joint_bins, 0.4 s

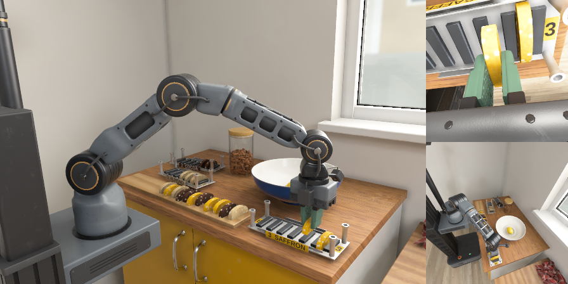R joints 59 45 72 0 63 -58, 344 -483 966, -1 1 -100, -2 -100 -1, 13. Torso joints 518. Base. Camera -378 -805 1362, 73 64 -24, 65 -76 -3

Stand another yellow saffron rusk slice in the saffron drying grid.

128 134 128 128 123 128 32 128 128 128 128
